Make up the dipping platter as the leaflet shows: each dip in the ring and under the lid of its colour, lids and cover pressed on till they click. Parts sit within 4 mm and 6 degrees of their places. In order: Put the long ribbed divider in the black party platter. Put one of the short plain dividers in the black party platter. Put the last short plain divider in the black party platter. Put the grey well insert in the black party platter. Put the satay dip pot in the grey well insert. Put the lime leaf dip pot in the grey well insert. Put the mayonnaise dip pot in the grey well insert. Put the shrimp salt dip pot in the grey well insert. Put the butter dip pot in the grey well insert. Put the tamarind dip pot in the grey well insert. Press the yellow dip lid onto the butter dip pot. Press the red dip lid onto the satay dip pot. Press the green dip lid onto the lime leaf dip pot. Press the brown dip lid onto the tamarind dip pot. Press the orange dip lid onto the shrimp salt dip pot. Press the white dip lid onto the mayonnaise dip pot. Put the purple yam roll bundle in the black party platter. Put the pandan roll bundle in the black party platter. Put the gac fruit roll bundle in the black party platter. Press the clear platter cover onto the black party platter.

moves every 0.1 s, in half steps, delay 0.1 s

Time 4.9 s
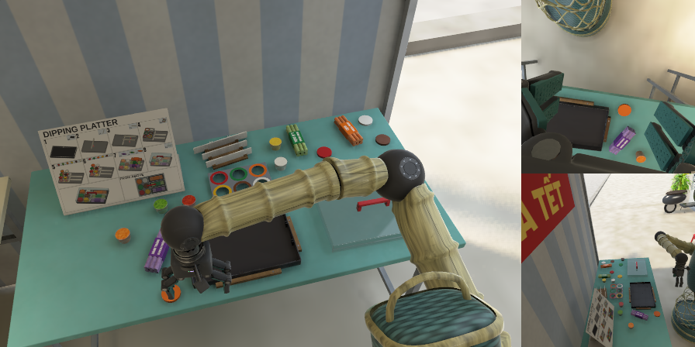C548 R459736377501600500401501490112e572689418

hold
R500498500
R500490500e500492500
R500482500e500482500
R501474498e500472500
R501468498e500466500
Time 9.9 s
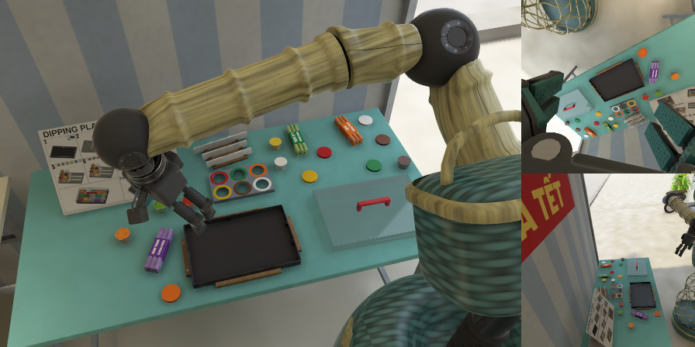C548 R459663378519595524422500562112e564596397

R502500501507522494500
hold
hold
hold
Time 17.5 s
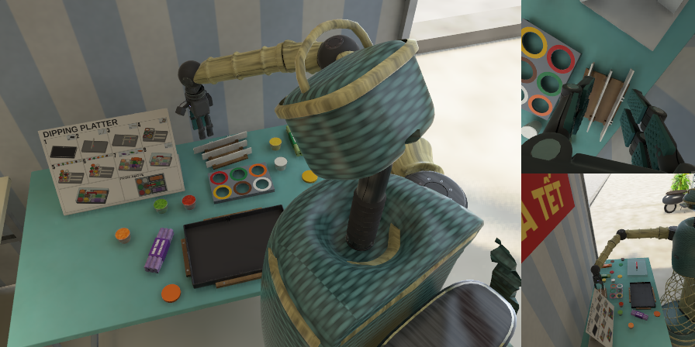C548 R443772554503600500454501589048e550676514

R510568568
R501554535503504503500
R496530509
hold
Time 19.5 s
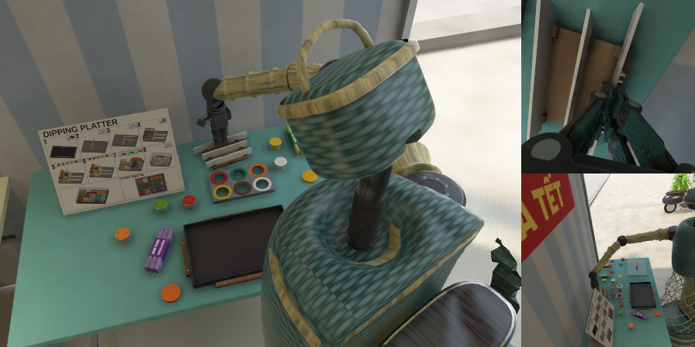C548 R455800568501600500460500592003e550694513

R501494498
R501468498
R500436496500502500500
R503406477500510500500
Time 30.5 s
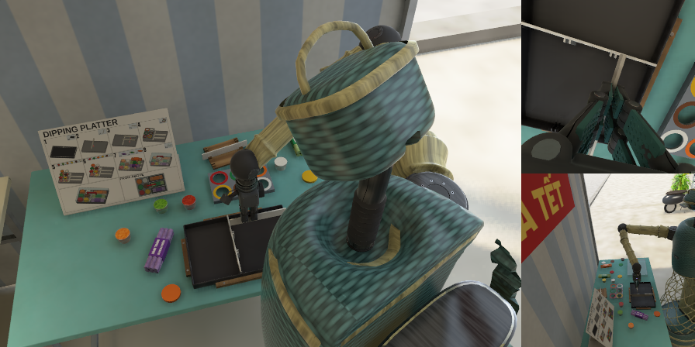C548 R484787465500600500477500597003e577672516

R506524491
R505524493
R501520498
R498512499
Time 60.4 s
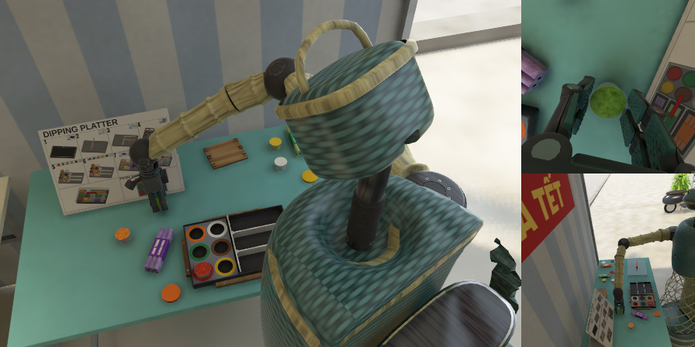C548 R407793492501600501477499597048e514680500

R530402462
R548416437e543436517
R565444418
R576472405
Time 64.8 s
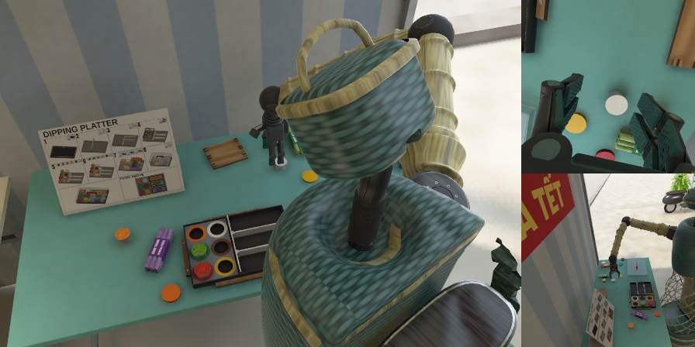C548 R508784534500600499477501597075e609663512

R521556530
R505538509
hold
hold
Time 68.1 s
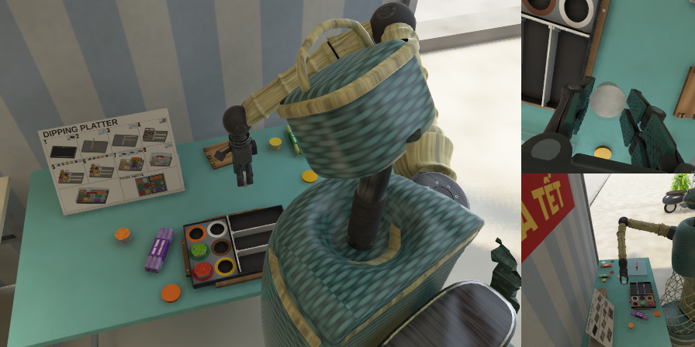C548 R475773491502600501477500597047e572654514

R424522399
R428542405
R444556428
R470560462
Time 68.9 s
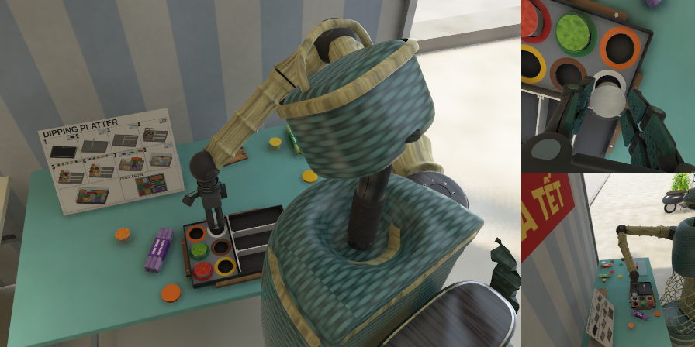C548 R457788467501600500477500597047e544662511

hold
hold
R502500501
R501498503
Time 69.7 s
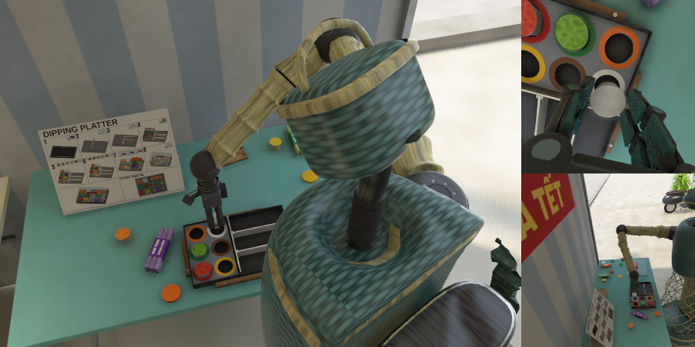C548 R457788467501600500477500597047e545662511

R501520498499500502500
R503542497499500504500e502536505
R503552497
R500544500
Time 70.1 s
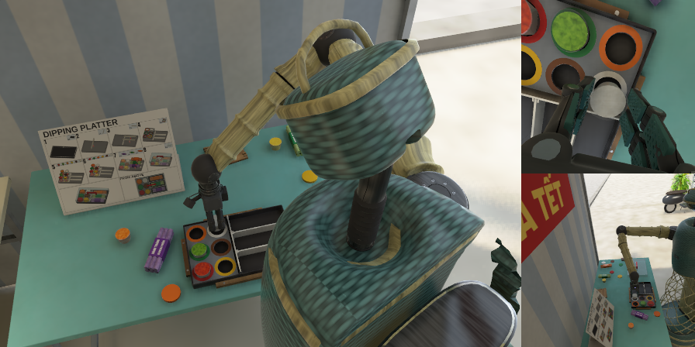C548 R457792466500600500477500597047e545666512

R498526499
R501510498500500500510
R501502498500500500508
hold
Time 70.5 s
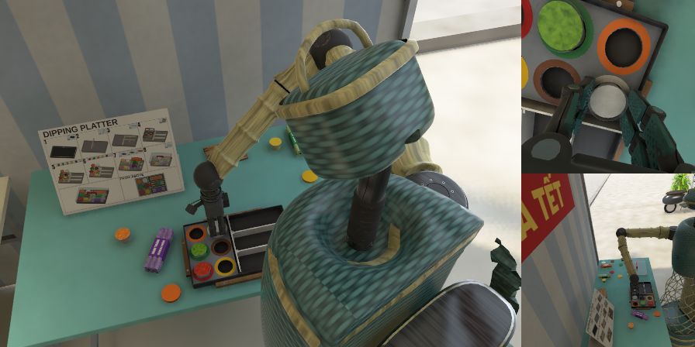C548 R457799466500600500477500597055e543670512

hold
R500494500
R498470499
R492444499500500500520
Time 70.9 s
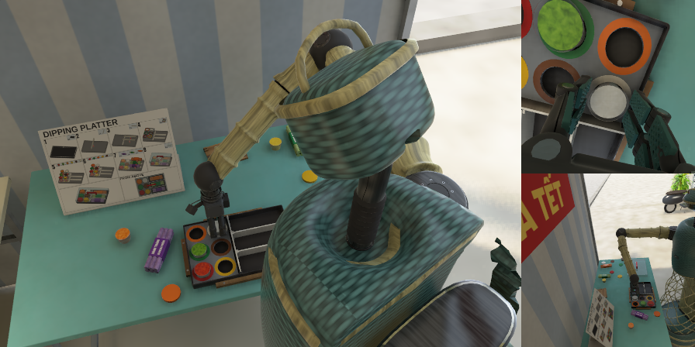C548 R457798466500600500477500597055e544668512

R460430497
R427430495
R397448494
R384472493
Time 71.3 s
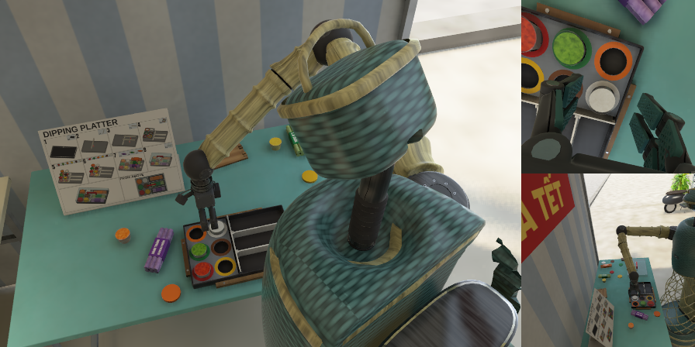C548 R449785466500600500477500597075e540662510

R380486493e411520469
R378494493502500501500
R378500493
R376502492
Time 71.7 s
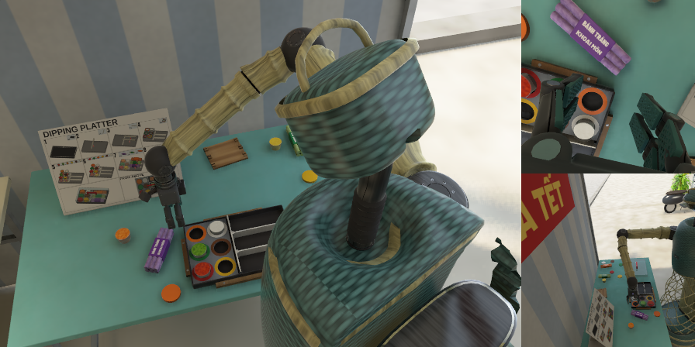C548 R420781465501600500477500597075e516666500

R379504491
R380508493
R382522494502500501500
R393534494
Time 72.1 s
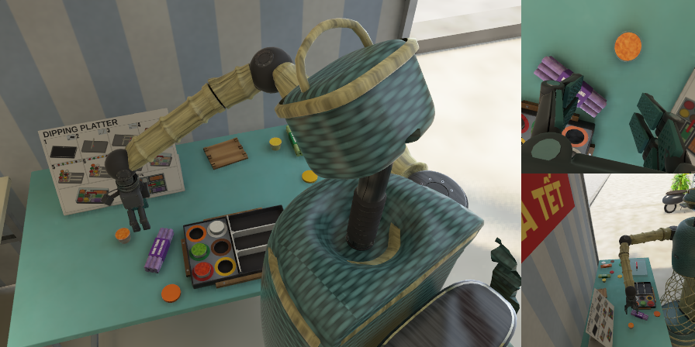C548 R397781463501600500477501597075e501672492

R429548495
R468550498
R493532502
hold
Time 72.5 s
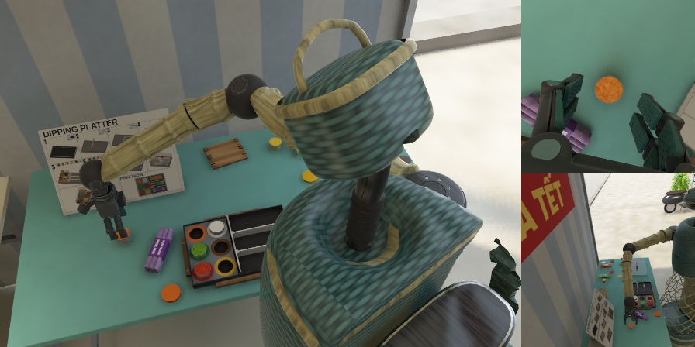C548 R381791462502600500477501597075e488684481

R500502500
hold
hold
hold
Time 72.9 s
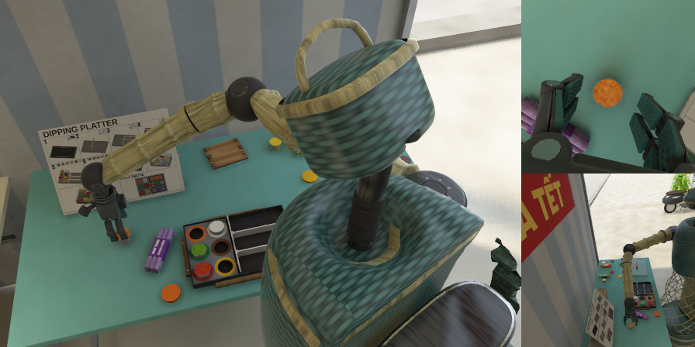C548 R380792462501600500477500597075e488684481

R502514501
R502528501
R503534499
R500528500
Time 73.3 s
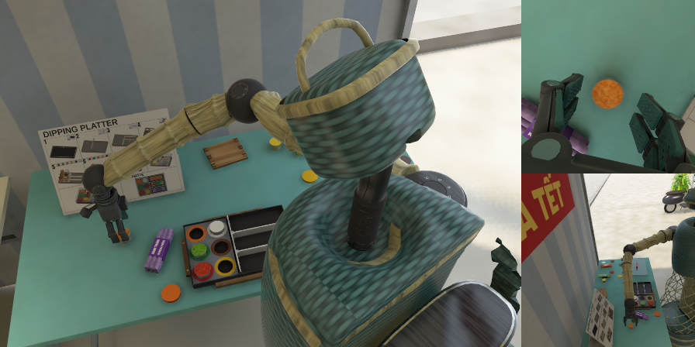C548 R381796462501600500477500597075e488687481

R500518500
R501510498500500500469
hold
hold
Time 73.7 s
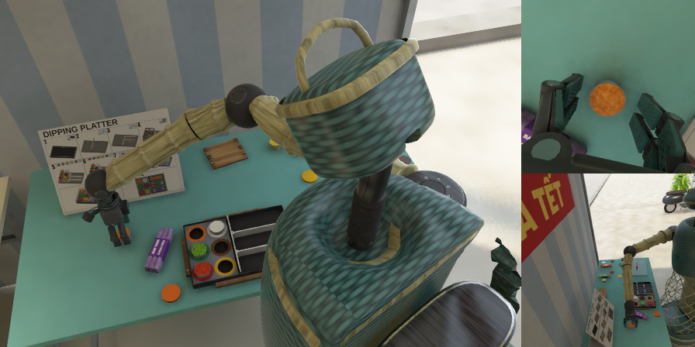C548 R381799462501600500477500597071e487689480

hold
R500494500
R500470500
R504438500500500500496
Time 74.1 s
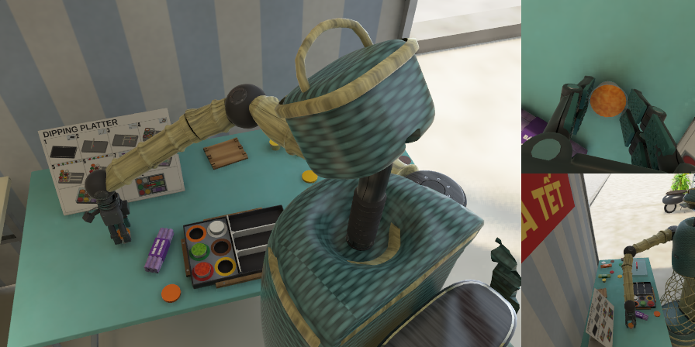C548 R381799462501600500477500597047e488687481

R522410500
R547400501
R581416502
R607444502
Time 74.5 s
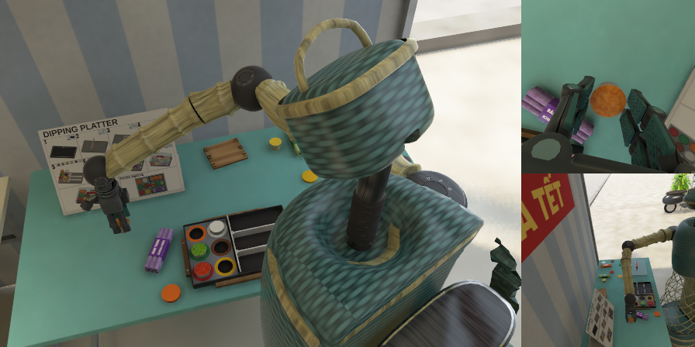C548 R388780462500600501477499597047e497672489

R621470503
R626488503
R626500503
R627510501
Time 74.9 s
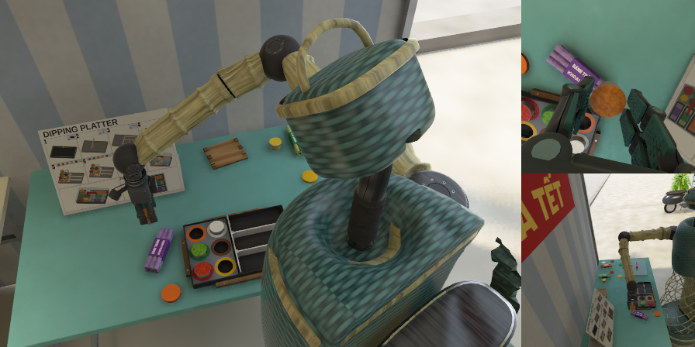C548 R414774462500600501477499597047e517662500

R620528500
R608546500
R571556500
R534554501
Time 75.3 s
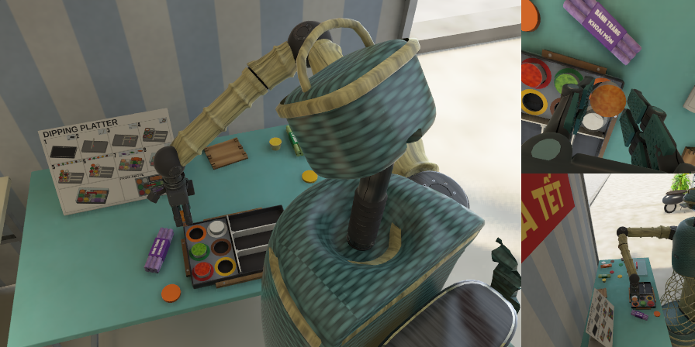C548 R438781463500600500477500597047e531662507

R509536499
hold
hold
hold
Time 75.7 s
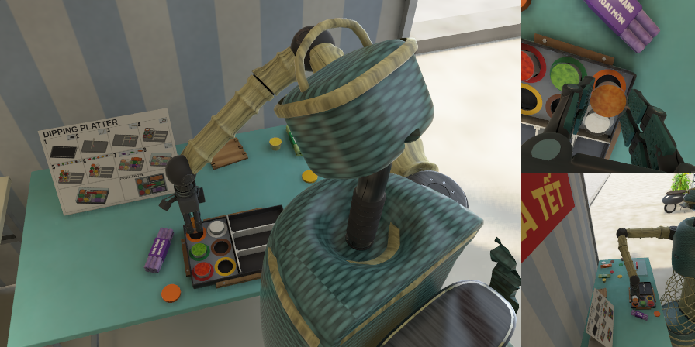C548 R440788463501600500477500597047e531664507

R503522499499498502500
R501544498
R501552498499500502500
R500544500
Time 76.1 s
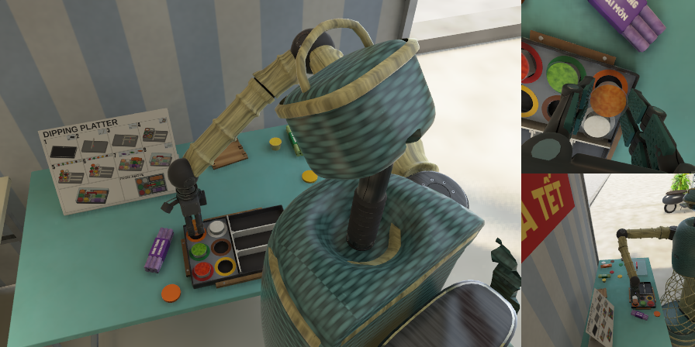C548 R441792463500600500477500597047e530667507

R500526500
R501510498502500501510
R501502498502500501507
hold
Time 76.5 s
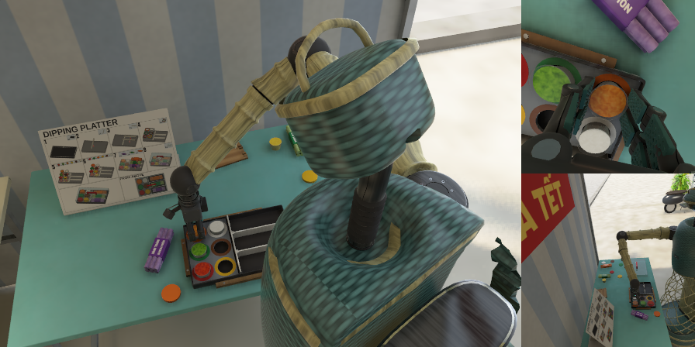C548 R441799463500600500477499597051e529671507

hold
R499494502
R499468502
R504438506500500500521e526466506
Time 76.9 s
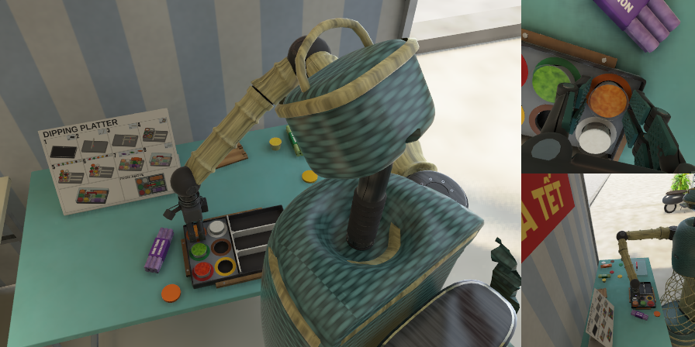C548 R441798463500600500477499597054e529669507

R522420532
R542420562
R558438587
R568466600
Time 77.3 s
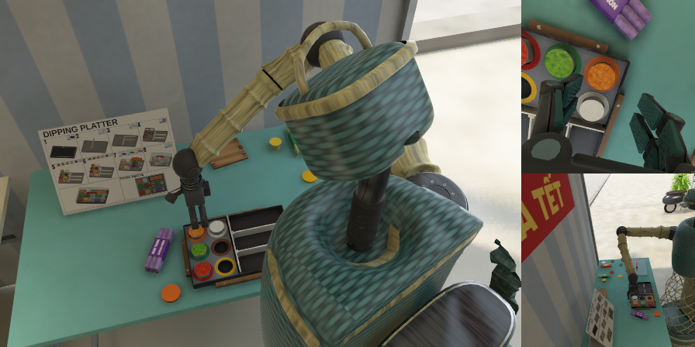C548 R447781472499600501477499597075e545659511

R568486606
R567494608
R569500607e592508513
R570500605e589512509
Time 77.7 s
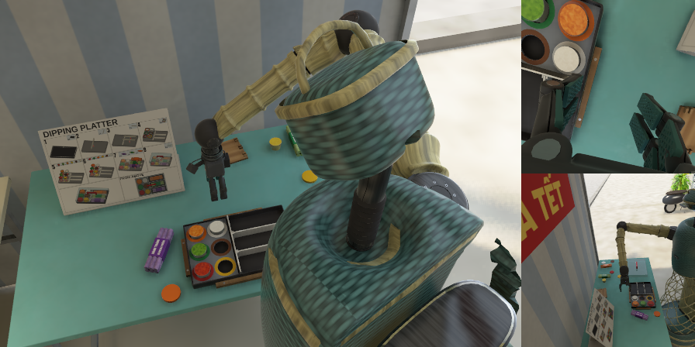C548 R462778495499600500477500597075e567659514

R569500607
R569500607
R568500606
R568500605501500498500
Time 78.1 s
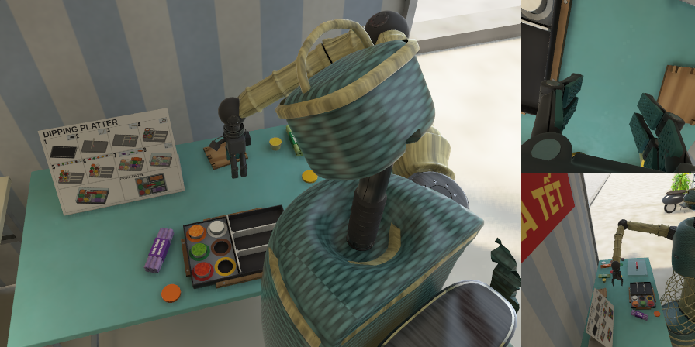C548 R476778516499600500477500597075e580660515

R568500606
R568500606
R568504605
R568510605
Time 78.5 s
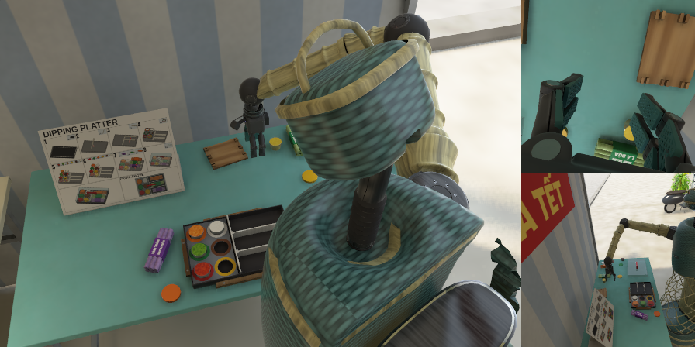C548 R493779542500600499476501597075e596664514

R564526599
R557542589
R537554560503500499500e503540503
R516556526
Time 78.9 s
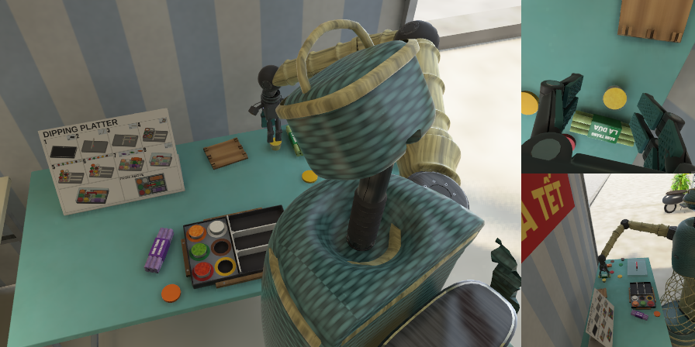C548 R505784561500600499477501597075e599668514

R502534505
R498510499
hold
hold
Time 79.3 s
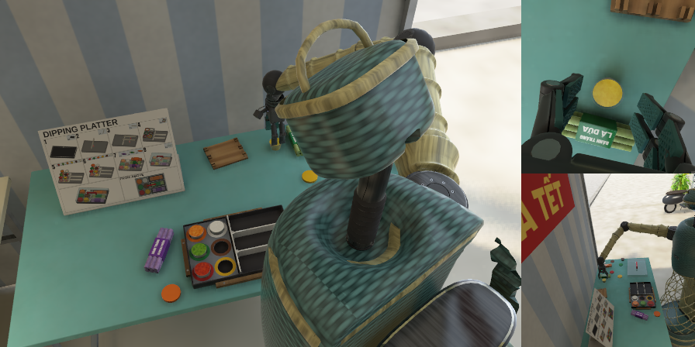C548 R507792565500600500477500597075e598673515

hold
hold
R497498497
R496496494
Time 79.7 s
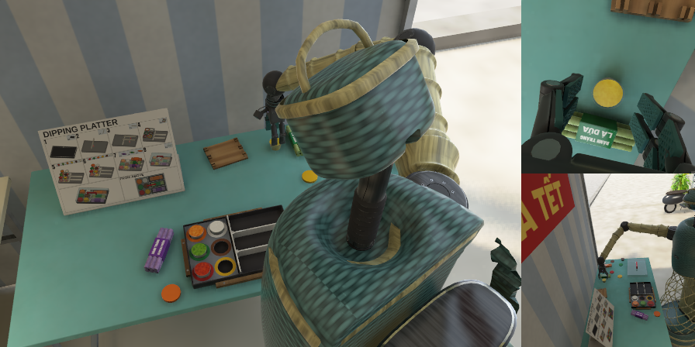C548 R507792565500600500477500597075e598673515

R497498497
hold
hold
hold
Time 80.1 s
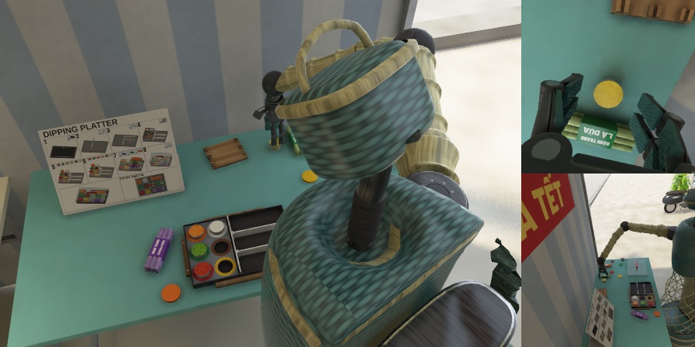C548 R507792564500600500477500597075e598673515

R500512500
R502526501
R504532501501502498500
R502528501
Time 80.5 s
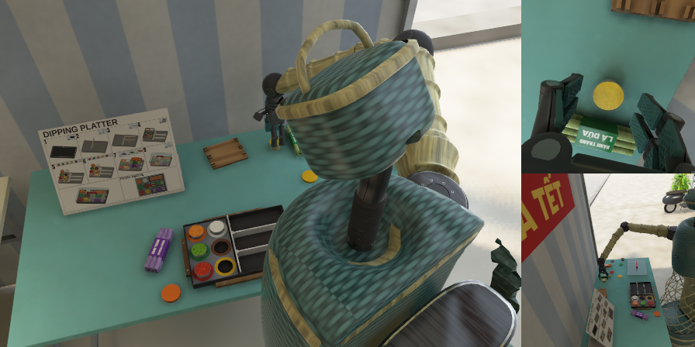C548 R507795565500600500477500597075e597675515

R501518498500500500500
R501508498500500500469
R500502500
hold
